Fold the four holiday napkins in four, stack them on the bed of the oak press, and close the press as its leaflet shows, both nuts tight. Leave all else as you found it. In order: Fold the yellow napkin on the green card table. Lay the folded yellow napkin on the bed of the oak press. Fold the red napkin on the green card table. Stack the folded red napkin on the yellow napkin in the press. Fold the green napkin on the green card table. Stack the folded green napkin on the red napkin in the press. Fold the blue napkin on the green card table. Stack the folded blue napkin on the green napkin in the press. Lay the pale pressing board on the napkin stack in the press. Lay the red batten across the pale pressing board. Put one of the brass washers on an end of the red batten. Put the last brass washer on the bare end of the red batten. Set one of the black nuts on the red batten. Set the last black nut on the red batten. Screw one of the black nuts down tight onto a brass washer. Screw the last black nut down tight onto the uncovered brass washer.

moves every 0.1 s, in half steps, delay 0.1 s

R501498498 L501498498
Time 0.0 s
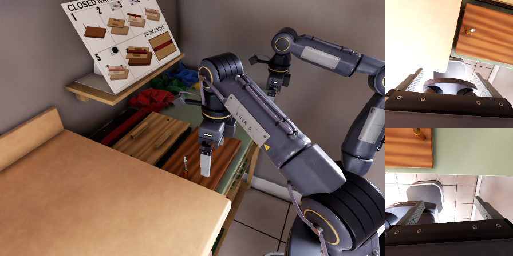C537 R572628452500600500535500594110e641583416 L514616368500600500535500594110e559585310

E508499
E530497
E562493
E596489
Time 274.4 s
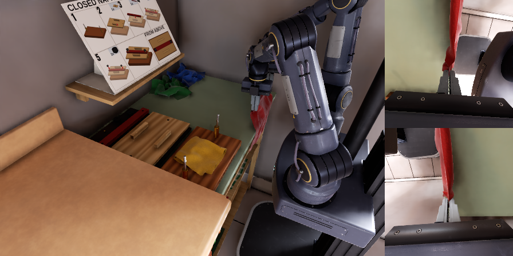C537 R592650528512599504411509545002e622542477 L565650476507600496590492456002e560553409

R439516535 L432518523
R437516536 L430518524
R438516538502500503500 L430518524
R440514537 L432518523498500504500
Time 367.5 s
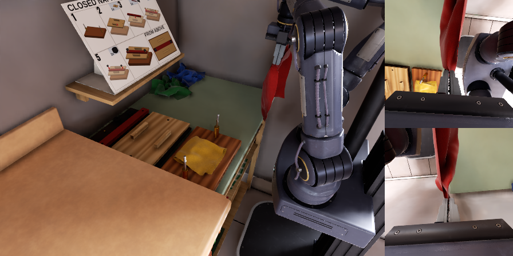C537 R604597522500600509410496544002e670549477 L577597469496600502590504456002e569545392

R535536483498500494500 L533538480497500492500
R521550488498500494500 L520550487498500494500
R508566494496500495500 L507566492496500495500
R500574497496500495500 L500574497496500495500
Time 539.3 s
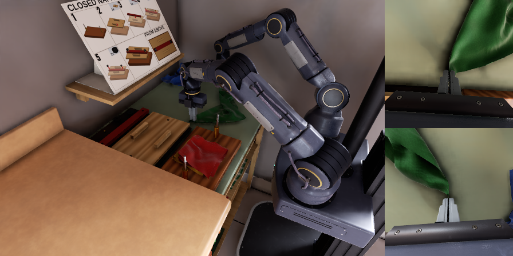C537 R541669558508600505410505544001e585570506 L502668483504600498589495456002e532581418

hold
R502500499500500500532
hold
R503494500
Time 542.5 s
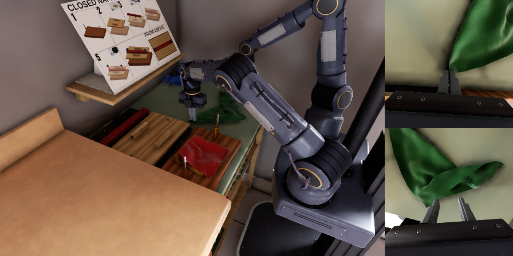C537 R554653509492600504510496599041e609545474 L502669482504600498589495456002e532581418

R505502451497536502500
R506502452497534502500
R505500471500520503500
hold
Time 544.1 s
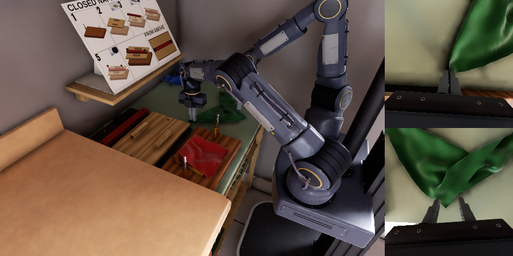C537 R555660496494600503533499594041e606545467 L502668482504600498589495456002e532581418

R504542479496494495500
R503530488
R502518493
R502510499500500500500
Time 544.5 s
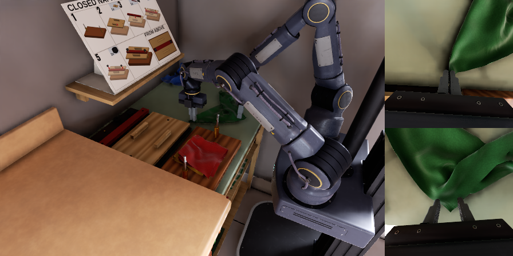C537 R556669493497600501530500596038e599548467 L502668482504600498589495456002e532581418

R502510499
R499510498
R502508499
R502504499
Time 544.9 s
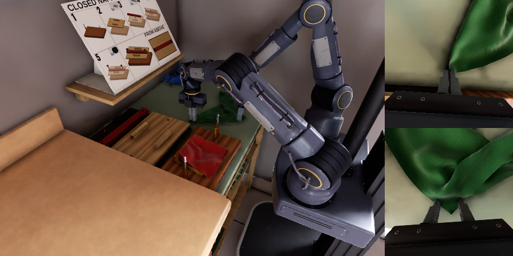C537 R556671493497600501530500596038e597549468 L502668482504600498589495456002e532581418

hold
hold
hold
R502502499500500500494
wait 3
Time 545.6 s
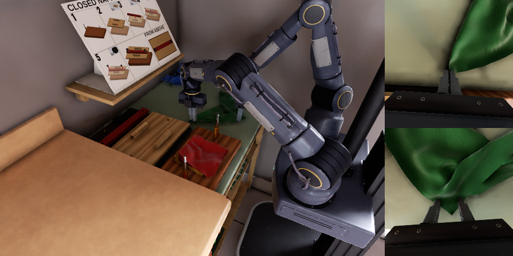C537 R556672493497600501530500596038e596549468 L502668482504600498589495456002e532581418

hold
hold
R502502499500500500494
hold
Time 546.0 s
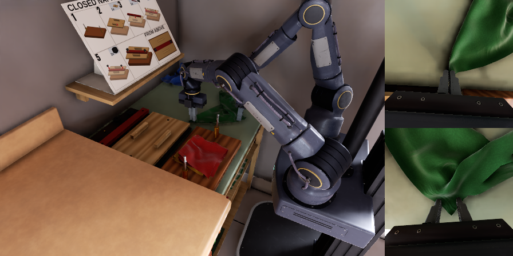C537 R555672493497600501530500596032e596549468 L502668482504600498589495456002e532581418

R502502499500500500495
hold
R502502499500500500494
hold
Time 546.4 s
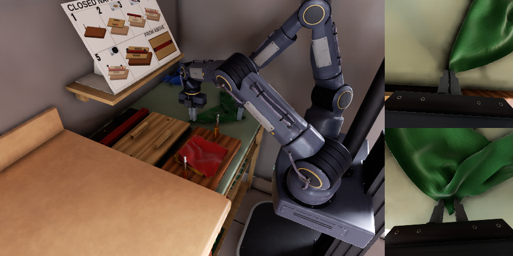C537 R555672493497600501529500596021e596549468 L502668482504600498589495456002e532581418

R502502499500500500494
hold
R503502498500500500497
hold
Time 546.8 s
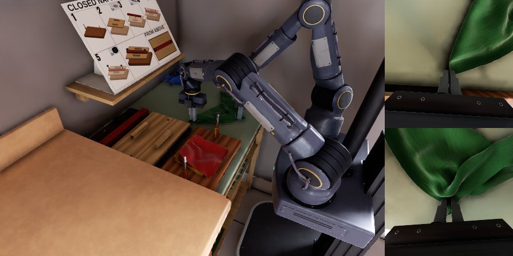C537 R555672493497600501529500596010e596549468 L502668482504600498589495456002e532581418

R503502500500500500495
hold
R502502499
hold
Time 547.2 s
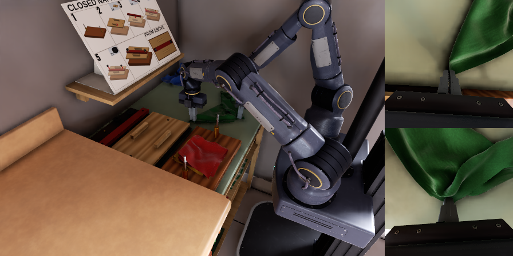C537 R555672493497600501529500596000e596549468 L502668482504600498589495456002e532581418

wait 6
R502492499e502500493
R502484499e509496493
R502476499e515492493
R503476500500500500514e516492495
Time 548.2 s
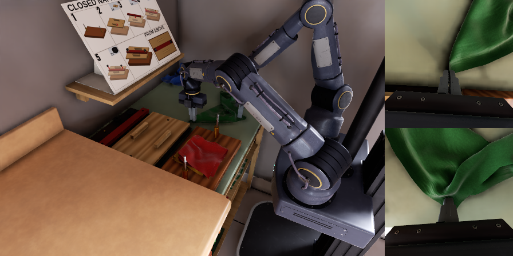C537 R555670493497600501529500596000e597549467 L502668482504600498589495456002e532581418

R502478499
R500482500500500500528
R498482501
R497482500500500500532
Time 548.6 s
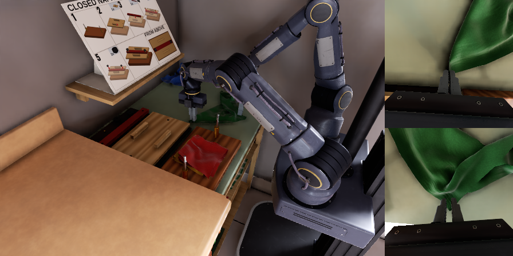C537 R555666493497600501529500596017e601547466 L502668482504600498589495456002e532581418

R497482500
R498484501
R500490500
hold
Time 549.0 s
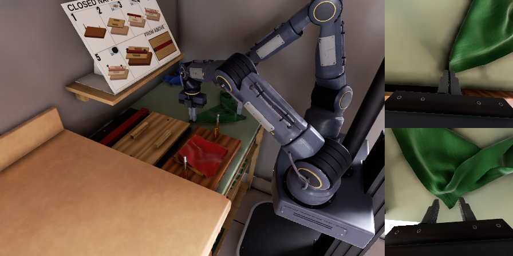C537 R555662493497600501529500596042e603546466 L502668482504600498589495456002e532581418

hold
hold
R500524497499502498505
R499546496499502496500
R499542496
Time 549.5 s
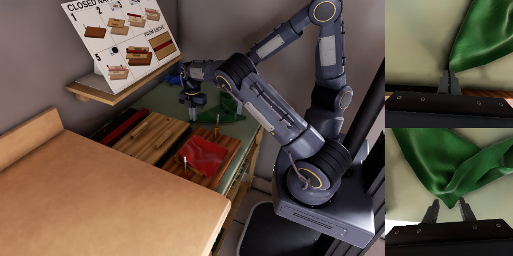C537 R555664493498600500530500595042e601547466 L502668482504600498589495456002e532581418

R500520497
R502510499
R502510499 L502498499
R500510497
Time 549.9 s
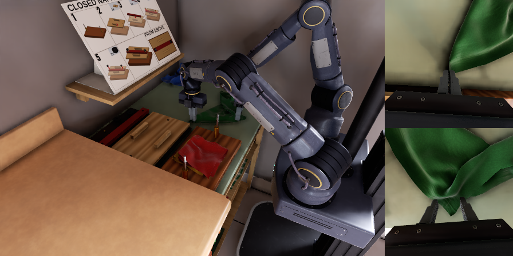C537 R554670493499600500530500595047e596550467 L502668482504600498589495456002e532581418

R502510499
hold
R502504499
hold
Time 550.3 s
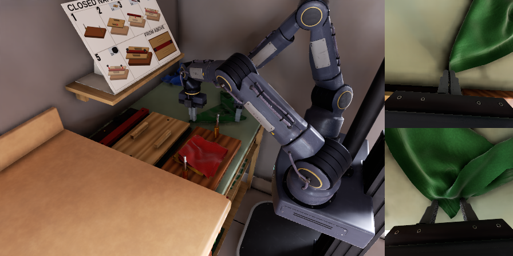C537 R554672492499600500530500595047e594550467 L502668482504600498589495456002e532581418

hold
R502504499499500498493
hold
hold
R502504499500500500504
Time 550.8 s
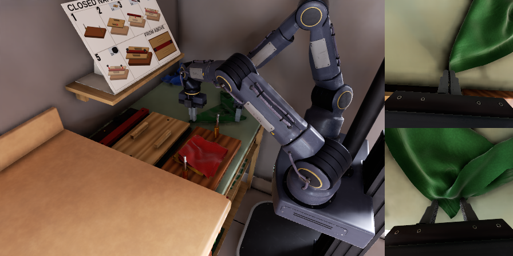C537 R554672492500600500530500595046e594550467 L502668482504600498589495456002e532581418

hold
R503504500
R503504500500500500494
hold
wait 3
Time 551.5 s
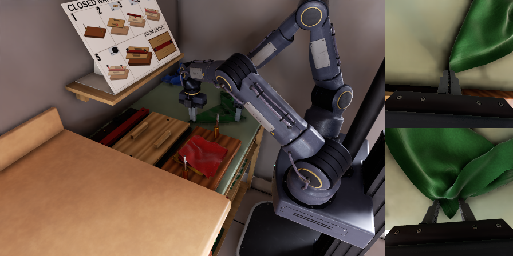C537 R554672492499600500530500595041e594550467 L502668482504600498589495456002e532581418

hold
R502504499500500500494
hold
hold
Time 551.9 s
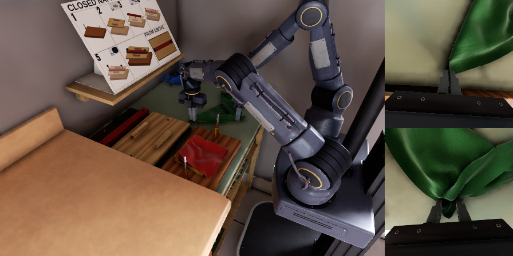C537 R554672492499600500530501595029e594550467 L502668482504600498589495456002e532581418

hold
R503504500502500499493
hold
hold
hold
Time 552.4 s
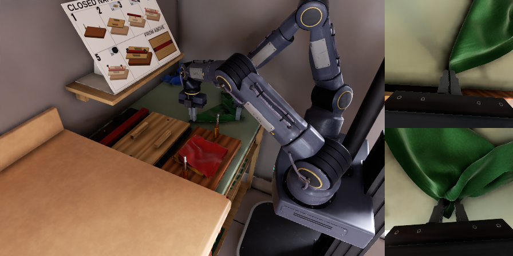C537 R554672492500600500530500595022e594550467 L502668482504600498589495456002e532581418

R503504500500500500494
hold
hold
hold
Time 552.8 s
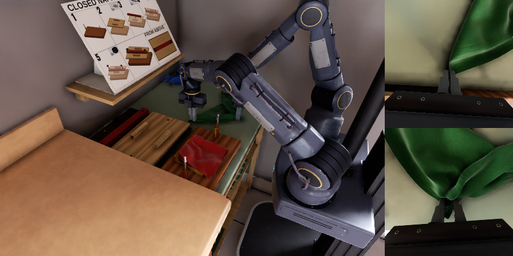C537 R554672492499600500530500595017e594550467 L502668482504600498589495456002e532581418

R504504499500500500494
hold
hold
hold
R503504500502500499496
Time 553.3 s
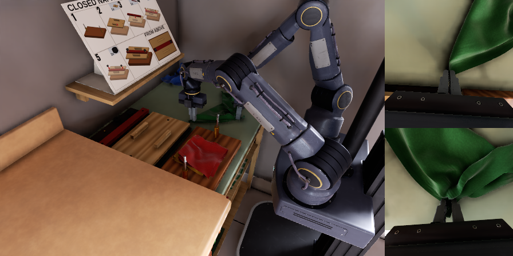C537 R554672492499600500530501595011e595550467 L502668482504600498589495456002e532581418

hold
hold
R503504500499502498503
R503504500499502498495
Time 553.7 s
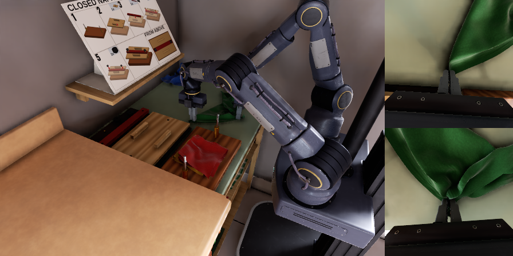C537 R554672492499600500530500595005e594550467 L502668482504600498589495456002e532581418

R503504500500500500500
hold
hold
hold
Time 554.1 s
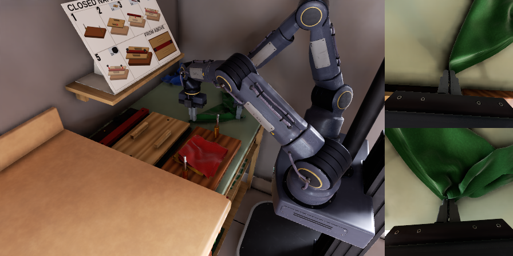C537 R554672493499600500530500595002e594550467 L502668482505600498589495456002e532581418

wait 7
R503484508502492499500 L504484499501500502500
R505464516503482500500 L507470499501498504500
R504452522501478502500 L510460500502498506500
R503452520501478502500 L509462498
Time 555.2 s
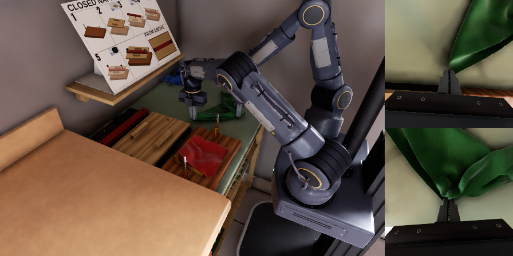C537 R554668494499600501524500597002e597549468 L503666483503600498590496456002e533579417

R502450522501476502500e535486509 L507464499502498503500
R503450520501476502500e535486509 L508462501502496503500
R506450528503474500500e535488516 L515458503501496504500
R507452535504470499500 L521454504501496504500
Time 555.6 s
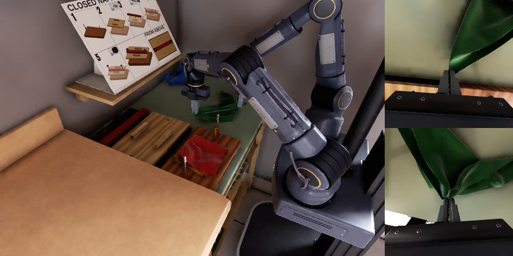C537 R555658499498600501508499600002e606545471 L505658483501600500590499457002e535574415

R508452539504468499500 L523452507501496502500
R509452538504468499500 L523452507501496502500
R511452540506468501500 L523452507501496502500
R511452540506468501500 L523452507501496502500
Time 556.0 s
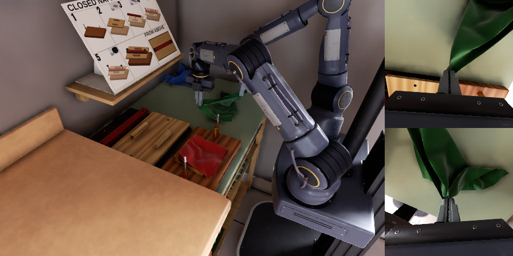C537 R556648507497600503485497599002e614543476 L509648484499600501592502460002e539570414

R508452539504470499500 L522452506501494502500
R508454539504468499500 L522452506
R508452539504468499500 L522452506501496504500
R509452538507470499500 L522452506501496504500
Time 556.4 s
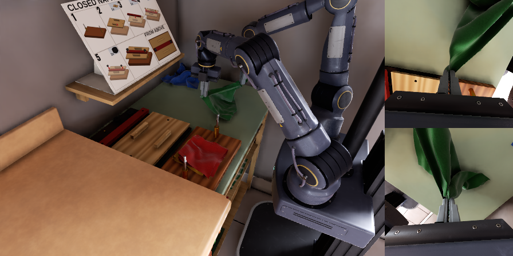C537 R557638516496600505463494593002e621543480 L514638486498600502593503463002e543566413

R509452538507468499500 L521452504500494503500
R511452537504468499500 L522452503501496502500
R526448530503470498500 L542448495
R540444519505472496500 L565444485500500503500
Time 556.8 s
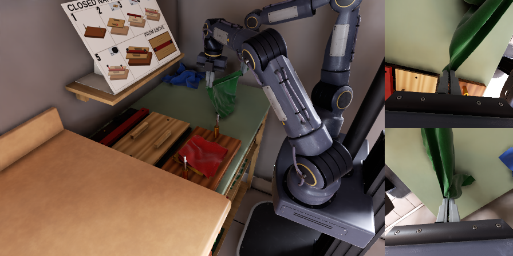C537 R559628524494600507442491581002e627543484 L519628488496600503594505466002e548562413

R549440515506474495500 L577440478498502504500
R549438515506474495500 L578438477498504504500
R547440515505474496500 L577442478500504503500
R547442515504472495500 L577442478500504503500
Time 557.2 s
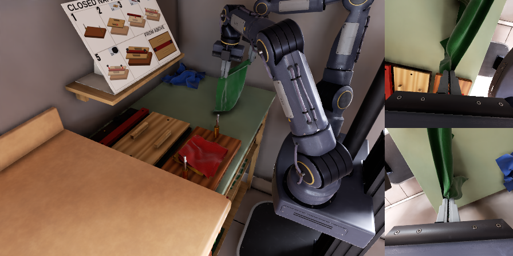C537 R567616528495599509427490568002e640544488 L534616486494600503593506464002e555555407

R549440515505472494500 L580440476
R551440511506474495500 L577440476497502502500
R562446495504480495500 L576448467497506502500
R574454478502486493500e575538538 L574454458496508501500
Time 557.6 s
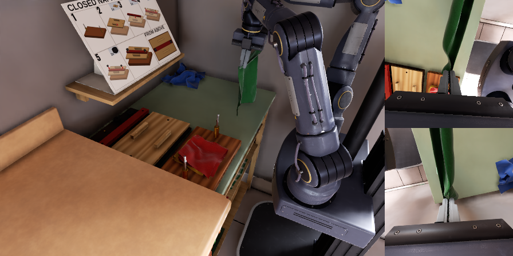C537 R577604530495599510415491552002e651547492 L551604483494600505592508462002e563550402

R580458469502490493500 L570458451495508496500
R574462471501492494500 L563462454493508498500
R548476483501496494500 L537476466494506499500
R521490494 L513492480
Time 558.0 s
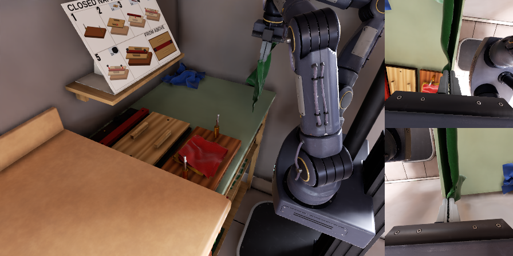C537 R591595524497600509411493544002e667555500 L567595476495600504590506457002e568546396

R506498501
hold
hold
hold
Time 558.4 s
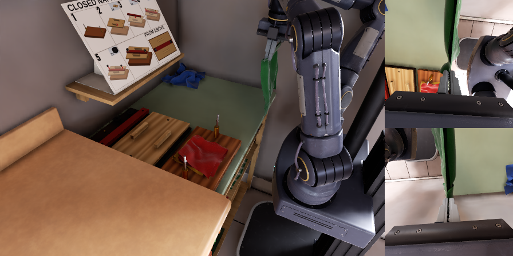C537 R594593523498600508410495544002e668556500 L569593475496600504589505455002e568546395

hold
hold
hold
hold
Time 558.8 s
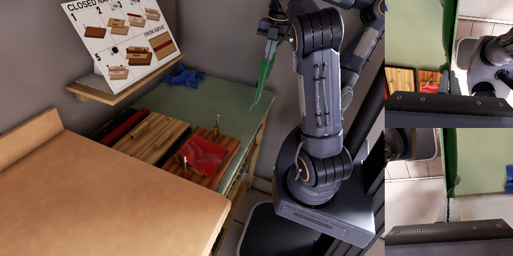C537 R594593523498600508410495544002e668556500 L569593475496600504589505455002e568546395

hold
hold
hold
hold
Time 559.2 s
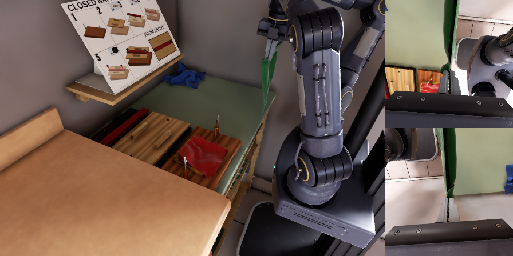C537 R594593523498600508410495544002e668556500 L569593475496600504589505455002e568546395

hold
hold
hold
hold
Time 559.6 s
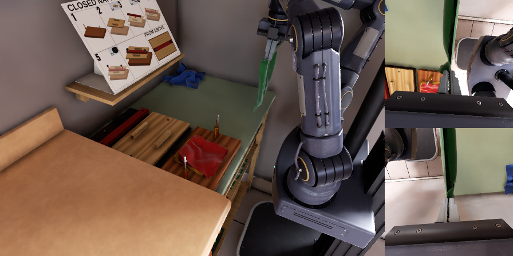C537 R594593523498600508410495544002e668556500 L569593475496600504589505455002e568546395

hold
hold
hold
hold
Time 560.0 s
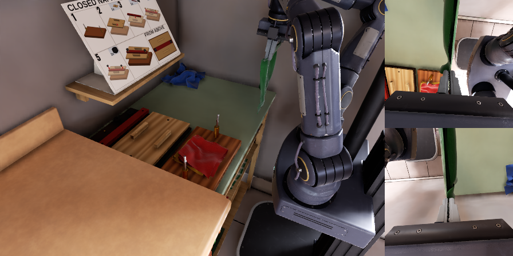C537 R594593523498600508410495544002e668556500 L569593475496600504589505455002e568546395

hold
hold
hold
hold
